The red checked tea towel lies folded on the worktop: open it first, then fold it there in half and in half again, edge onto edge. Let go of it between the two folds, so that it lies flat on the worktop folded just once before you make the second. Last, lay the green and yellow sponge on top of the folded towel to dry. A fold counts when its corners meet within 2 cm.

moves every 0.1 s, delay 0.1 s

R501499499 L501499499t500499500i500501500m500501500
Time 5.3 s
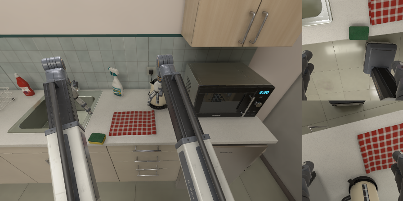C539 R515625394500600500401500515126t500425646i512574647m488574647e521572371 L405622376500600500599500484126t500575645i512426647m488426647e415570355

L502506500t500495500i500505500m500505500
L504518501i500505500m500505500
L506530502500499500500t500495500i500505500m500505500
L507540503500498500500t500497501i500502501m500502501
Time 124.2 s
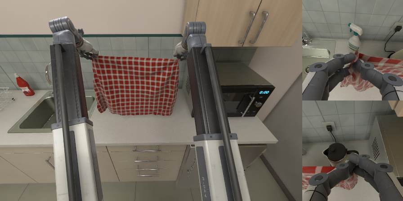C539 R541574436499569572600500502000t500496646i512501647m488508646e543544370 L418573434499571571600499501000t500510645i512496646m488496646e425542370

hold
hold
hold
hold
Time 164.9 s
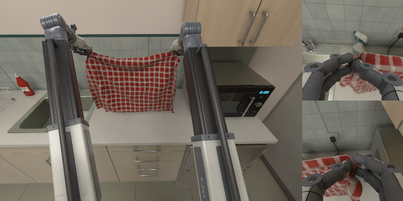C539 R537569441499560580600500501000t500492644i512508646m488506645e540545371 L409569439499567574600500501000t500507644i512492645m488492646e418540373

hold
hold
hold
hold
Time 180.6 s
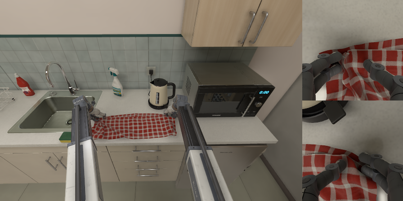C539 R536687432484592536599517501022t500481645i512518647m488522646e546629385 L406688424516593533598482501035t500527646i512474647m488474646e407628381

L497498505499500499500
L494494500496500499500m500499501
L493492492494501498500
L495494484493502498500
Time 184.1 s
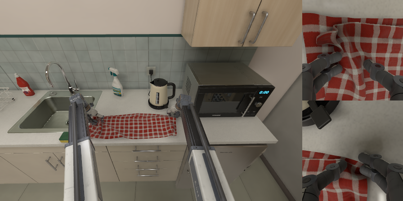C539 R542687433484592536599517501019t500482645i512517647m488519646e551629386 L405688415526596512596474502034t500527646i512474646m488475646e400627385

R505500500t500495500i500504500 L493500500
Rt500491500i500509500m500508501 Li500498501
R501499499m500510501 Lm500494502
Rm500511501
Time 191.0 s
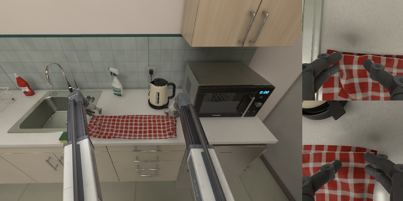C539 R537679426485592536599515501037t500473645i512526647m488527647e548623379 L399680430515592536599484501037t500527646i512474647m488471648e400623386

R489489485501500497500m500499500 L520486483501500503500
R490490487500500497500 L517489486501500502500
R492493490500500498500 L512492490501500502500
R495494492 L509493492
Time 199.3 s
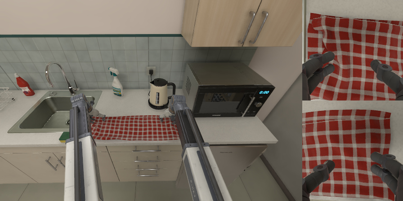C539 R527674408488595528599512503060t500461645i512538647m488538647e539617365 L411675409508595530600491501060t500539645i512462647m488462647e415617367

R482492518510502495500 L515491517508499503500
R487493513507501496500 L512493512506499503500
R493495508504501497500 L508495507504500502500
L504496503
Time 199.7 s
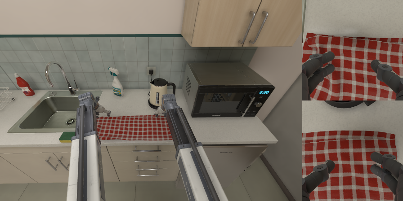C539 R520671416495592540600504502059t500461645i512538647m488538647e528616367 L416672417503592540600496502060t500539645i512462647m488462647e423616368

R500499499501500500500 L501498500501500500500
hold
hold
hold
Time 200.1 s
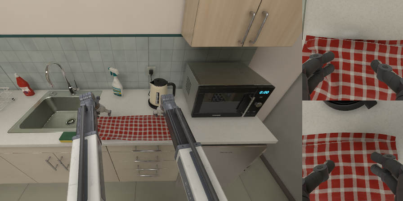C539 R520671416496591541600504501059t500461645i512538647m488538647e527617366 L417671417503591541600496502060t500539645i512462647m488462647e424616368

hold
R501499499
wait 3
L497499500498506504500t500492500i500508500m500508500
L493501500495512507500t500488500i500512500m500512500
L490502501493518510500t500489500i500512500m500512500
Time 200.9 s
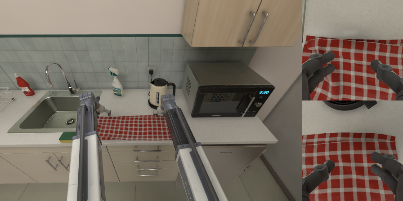C539 R520671416496591541600504501059t500461645i512538647m488538647e527617366 L416672417502592540600498499057t500538645i512463647m488463647e424615369

L488503501492522512500t500496499i500503499m500503499
L487503502491524514500t500497500i500503500m500503500
L487503502491524514500t500496499i500503499m500503499
L487503501491524514500t500490498i500508499m500508499
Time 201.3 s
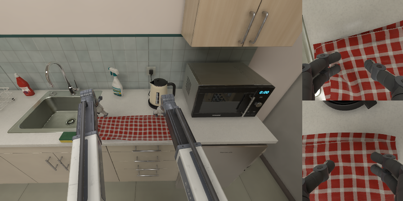C539 R520671416496591541600504501059t500461645i512538647m488538647e527617366 L411674418497596529594513468038t500528645i512473646m488472646e422615376

L486503501491524513500t500499500i500501500m500501500
L486504501491524513500t500502501
L486505501491524513500m500498501
L486505501491525513500
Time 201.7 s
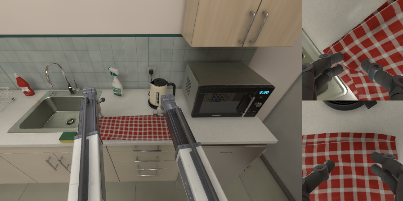C539 R520671416496591541600504501059t500461645i512538647m488538647e527617366 L405676419487597519573523436030t500524645i512476646m488476646e421616383

L485505502491525513500
L483506502491525512500
L481508502490525511500
L479510502490524510500
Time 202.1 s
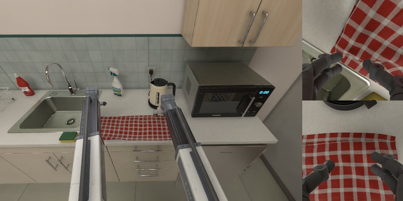C539 R520671416496591541600504501059t500461645i512538647m488538647e527617366 L398679419475596513541523412033t500526645i512475646m488475647e421619387

L479511502491523508500
L482513502492519506500
L487513501495513504500
L494512500497507503500
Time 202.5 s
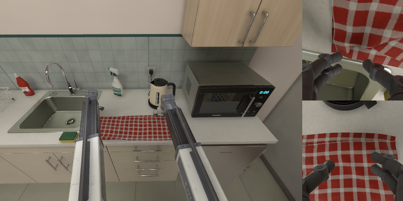C539 R520671416496591541600504501059t500461645i512538647m488538647e527617366 L389684421467594510508513401033t500526645i512475646m488475647e418625391

L498509499
hold
hold
hold
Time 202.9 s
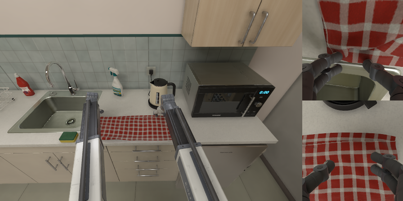C539 R520671416496591541600504501059t500461645i512538647m488538647e527617366 L387689421465593509501510401033t500526645i512475646m488475647e417629391

L501500498501500500500
L501502498503500500500
L500503498503500500500
L500502499
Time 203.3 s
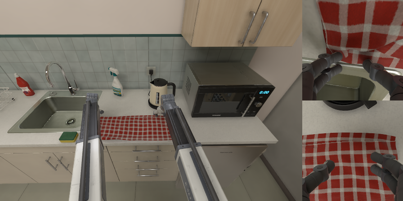C539 R520671416496591541600504501059t500461645i512538647m488538647e527617366 L388689421465593511501512401033t500525645i512475646m488475647e417629390

hold
L500501500t500502501
L500500500501500499500
hold
hold
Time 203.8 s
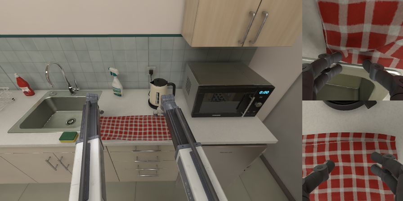C539 R520672416496591541600504501059t500461645i512538647m488538647e527617367 L387689421466593512501513401033t500525645i512475646m488475647e417629390

Lt500502501
hold
hold
L500501499500500500500
L500501499498500500500
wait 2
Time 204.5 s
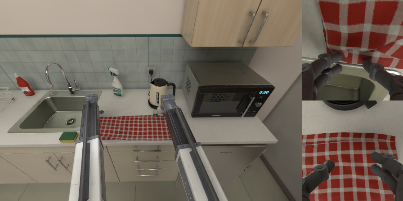C539 R520671416496591541600504501059t500461645i512538647m488538647e527617367 L387689421466593511501512401033t500525645i512475646m488475647e417629390

L500500500t500506500i500497500m500498500
L500500501
L500501501t500509500i500496500m500496500
L501500501
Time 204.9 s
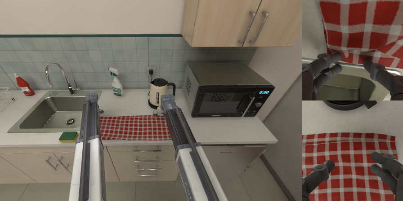C539 R520671416496591541600504501059t500461645i512538647m488538647e527617367 L387689421466594510501511401036t500527645i512473646m488474647e416629391

L501500501t500510501i500496500m500495500
L500500501t500509501
L500501501t500511501i500495500m500495500
L500501501
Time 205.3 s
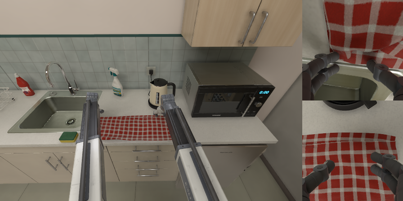C539 R520671416496591541600504501059t500461645i512538647m488538647e527617366 L388689422466594510501511401046t500533645i512470646m488469647e417629392

L500501501t500509501
hold
hold
L500501498
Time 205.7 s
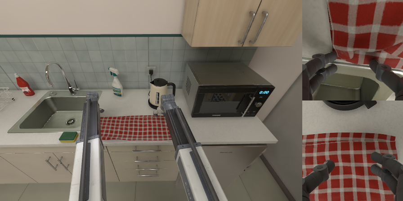C539 R520671416496591541600504501059t500461645i512538647m488538647e527617367 L387689424466594510501511401054t500537645i512466646m488466647e416629393

Lt500505501
hold
Lt500504501
Lt500503501
L500501498
L501496498500499500500t500507500i500496500m500496500
L502487498501498499500t500508500
L506480498504493497500t500509500i500491500m500491500
L511479496507485494500t500511500i500485500m500485500
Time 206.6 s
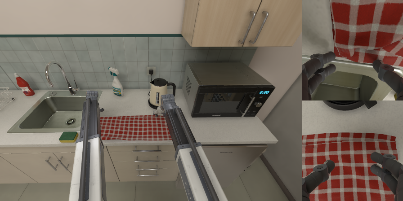C539 R520671416496591541600504501059t500461645i512538647m488538647e527617366 L388686423467594510504512401063t500544646i512463646m488463647e417627393

L515483496508479492500t500510500i500485500m500485500
L517487496509477491500
L517489496509477491500
L517490495509477490500t500501500
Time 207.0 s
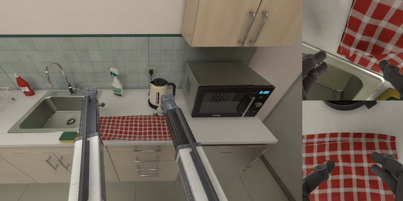C539 R520671416496591541600504501059t500461645i512538647m488538647e527617366 L394680422474596513534521409089t500554646i512448647m488448647e418621391

L517490496509477490500
L517490496509477490500
L517490496509477491500
L517490495509477491500
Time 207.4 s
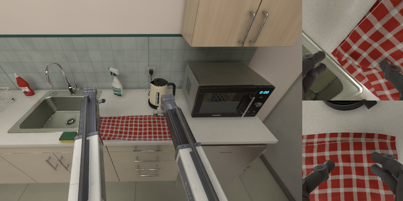C539 R520671416496591541600504501059t500461645i512538647m488538647e527617366 L402677421483597518566525429090t500554646i512447646m488447647e420617386

L516491495508479491500
L514492496507482492500
L511494497506486494500
L509495498505489496500
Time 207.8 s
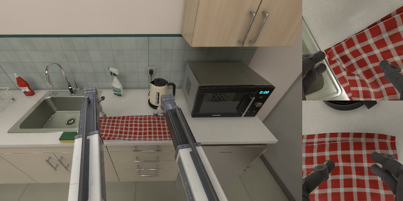C539 R520671416496591541600504501059t500461645i512538647m488538647e527617366 L408674420488596525586522454090t500554646i512447646m488447647e423615381

L506496498503493497500
hold
hold
hold
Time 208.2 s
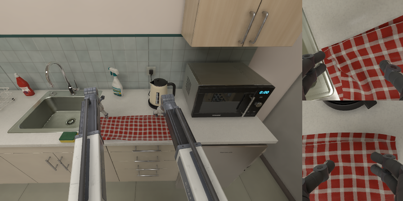C539 R520671416496591541600504501059t500461645i512538647m488538647e527617366 L410673420489596527590521462090t500554646i512447646m488447647e424614379

R490500494t500491500i500508500m500508500
R478501489499500499500t500490500i500510500m500510500
R466503485498500498500t500491500i500509500
R459504483497500498500
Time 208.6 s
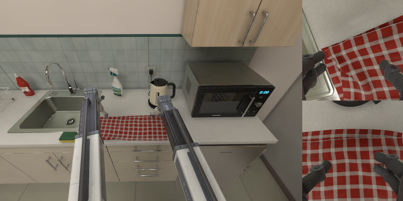C539 R514672413497592540600503501074t500454645i512545647m488545647e523617365 L410673420489596527590521462090t500554646i512447646m488447647e424614379

R456504481497500498500
R456504481498500498500
R456504481498500498500
R456504481497500498500
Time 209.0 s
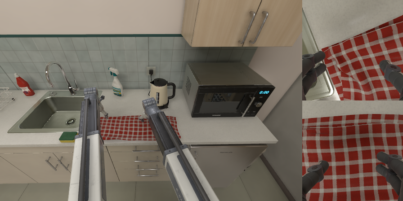C539 R496675406500593537600500501080t500451645i512548647m488548647e507618361 L410673420489596527590521462090t500554646i512447646m488447647e424614379

R456504481497500498500
R457504482498500498500
R462503484498500498500
R468502486498500499500
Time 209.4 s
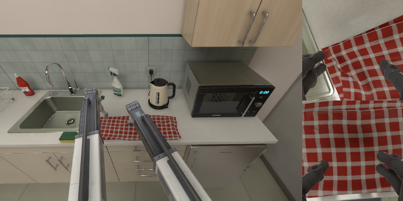C539 R477677398503594533600496501080t500451645i512548647m488548647e490619356 L410673420489596527590521462090t500554646i512447646m488447647e424614379

R476502489
R484501492499500500500
R492500495
hold
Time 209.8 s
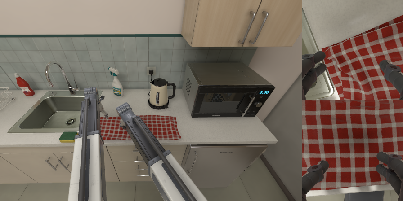C539 R468678394504595531600495501080t500451645i512548647m488548647e480620354 L410673420489596527590521462090t500554646i512447646m488447647e424614379

hold
hold
R501505498498500500500
R501513496495500501500
R501517495494500502500
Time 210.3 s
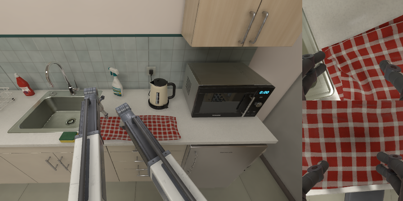C539 R468679394504595530600495501080t500451645i512548647m488548647e479621354 L410673420489596527590521462090t500554646i512447646m488447647e424614379

R501516494494500502500
R501511495495500501500
R501507497497500501500
R501503498
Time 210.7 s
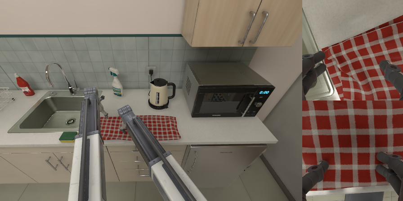C539 R468686392502598522600497501080t500451645i512548647m488548647e480626357 L410673420489596527590521462090t500554646i512447646m488447647e424614379

hold
hold
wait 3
R500498500
hold
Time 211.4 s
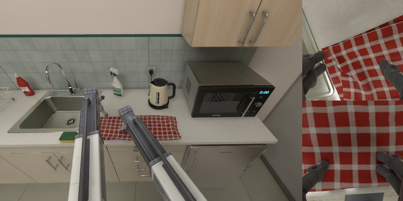C539 R468687391502598521600498501080t500451645i512548647m488548647e480627357 L410673420489596527590521462090t500554646i512447646m488447647e424614379

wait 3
R501500499
R501501499
R501501500
R500501500
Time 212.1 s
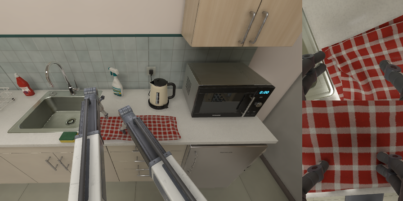C539 R468688392502598521600498501080t500451645i512548647m488548647e480627358 L410673420489596527590521462090t500554646i512447646m488447647e424614379

R500501499
R501501499
R501502499
hold
hold
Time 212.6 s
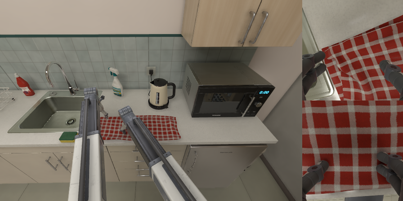C539 R468688392502598521600498501080t500451645i512548647m488548646e480628358 L410673420489596527590521462090t500554646i512447646m488447647e424614379

R501501499500500500500
R501501499500500499500
R501501499500500498500t500505500i500498500m500497500
Rt500512500i500492500m500492500
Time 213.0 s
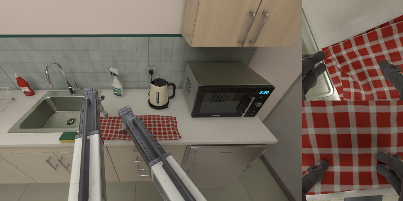C539 R468688392503598521600497501080t500451645i512548647m488548646e479628358 L410673420489596527590521462090t500554646i512447646m488447647e424614379

R501502499t500518499i500487500m500487500
Rt500518498i500488499m500488499
Rt500516498i500488499m500487499
Ri500491499m500489499
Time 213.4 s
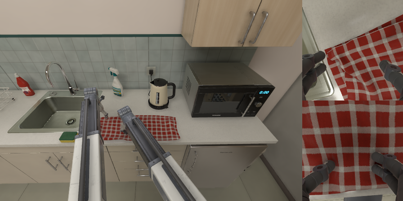C539 R468688392504598521600496501056t500465645i512537646m488538646e479628358 L410673420489596527590521462090t500554646i512447646m488447647e424614379

Rt500504500i500495500m500493500
Rt500495501i500502500m500500501
Rt500488502i500508501m500507501
Rt500486502i500510501m500508501
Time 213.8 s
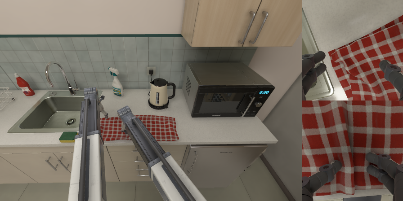C539 R468689392505598521600495501041t500473644i512530646m488531645e479628358 L410673420489596527590521462090t500554646i512447646m488447647e424614379

Rt500487501m500509501
Rt500489501m500507501
Rt500491501m500506501
Rt500493501
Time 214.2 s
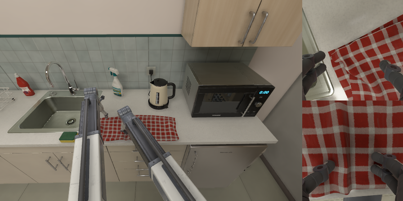C539 R468688392504598521600496501061t500461645i512539647m488539646e479628358 L410673420489596527590521462090t500554646i512447646m488447647e424614379

Rt500503501i500497500m500497500
Rt500514499i500491499m500489499
Rt500522496i500484497m500483497
R501501499t500524495i500483497m500482497
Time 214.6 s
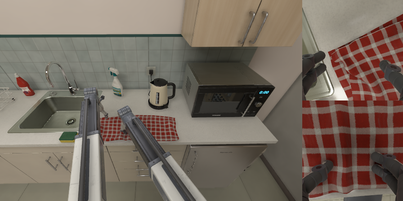C539 R467688392504598521600496501059t500461646i512536647m488538647e479627358 L410673420489596527590521462090t500554646i512447646m488447647e424614379

R501501499t500517496i500486498m500485498
R500501499500500500500t500507500i500493500m500491500
Rt500501502
Rt500498502i500499501
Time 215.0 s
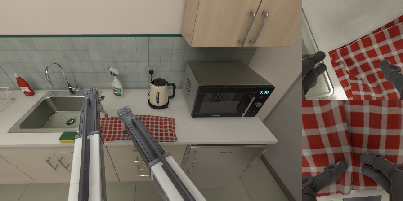C539 R468689392504598521600495501020t500484641i512519644m488521644e479628358 L410673420489596527590521462090t500554646i512447646m488447647e424614379

Rt500498502i500500501m500498501
R500502500t500497502i500501501m500499501
Rt500496502i500502501m500500501
R501502499t500492502i500506501m500504501
Rt500487502i500510501m500509502
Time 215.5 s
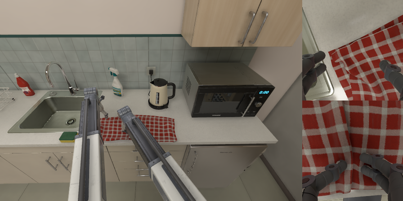C539 R468689392504598521600495501022t500482644i512520646m488521645e478628358 L410673420489596527590521462090t500554646i512447646m488447647e424614379

Rt500487502i500510501m500510502
R500501499t500488501m500511501
Rt500489501i500504500m500510501
Rt500490501m500510501
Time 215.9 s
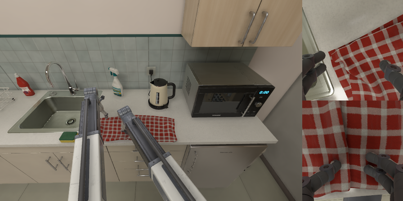C539 R468688392504598521600496501040t500471645i512530647m488527646e479628358 L410673420489596527590521462090t500554646i512447646m488447647e424614379

Rt500492501
Rt500502500i500497500m500499501
Rt500513498i500491498m500490499
Rt500521495i500485497m500484497
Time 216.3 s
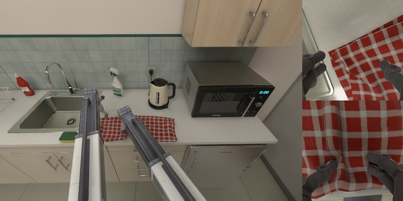C539 R467688392504598521600496501047t500467645i512530647m488532646e479628358 L410673420489596527590521462090t500554646i512447646m488447647e424614379

Rt500522494i500484496m500482496
Rt500516495i500487497m500485497
R501500499t500506499i500493499m500492499
R501500499t500497503i500499502m500498502
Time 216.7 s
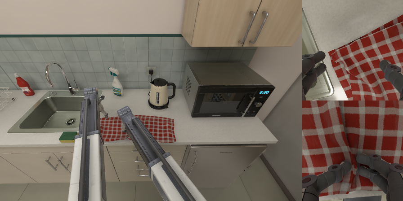C539 R468689392504598521600495502005t500491639i512513643m488514643e479628358 L410673420489596527590521462090t500554646i512447646m488447647e424614379

R501501499t500491505i500505503m500504503
Ri500504502m500504503
Rt500496503
Rt500496502i500501501
Rt500494502i500503501m500506503
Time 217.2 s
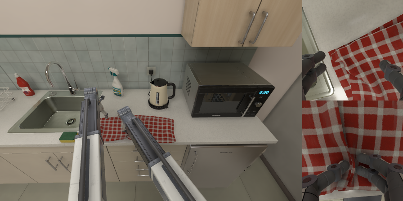C539 R468689392504598521600496501011t500487643i512516645m488513644e479628358 L410673420489596527590521462090t500554646i512447646m488447647e424614379

Rt500491502i500506501m500509503
Rt500490503i500506501m500510503
R501501499t500490503m500511503
Rt500489503m500512503
Rt500489503m500511503
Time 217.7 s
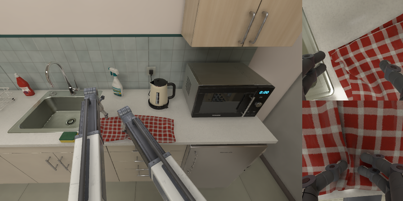C539 R468689392504598521600496501020t500482644i512522647m488517645e479628358 L410673420489596527590521462090t500554646i512447646m488447647e424614379

R500502500t500489502m500510502
Rt500500501i500498500m500501501
R500502499t500507498i500494498m500495499
Rt500514496i500489497m500489498
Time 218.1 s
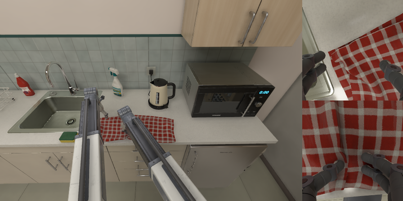C539 R468688392504598521600496501027t500478645i512522647m488522646e479628358 L410673420489596527590521462090t500554646i512447646m488447647e424614379

Rt500516494i500487495m500487496
Rt500515494i500488496m500487496
Rt500509497i500491498m500491498
Rt500503500i500496500m500496500
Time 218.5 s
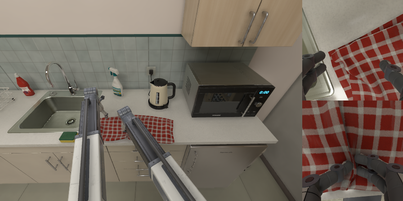C539 R468689392504598521600495502001t500493640i512510643m488511643e479628358 L410673420489596527590521462090t500554646i512447646m488447647e424614379

R501500499t500500501i500499501m500499501
R501501500t500499501m500500501
Rt500498502i500501501m500501502
Rt500503500i500497499m500497500
R501502499t500510496i500491497m500492498
Rt500514493i500488495m500489496
Ri500488495
Rt500514493i500488495m500489496
R500501499
hold
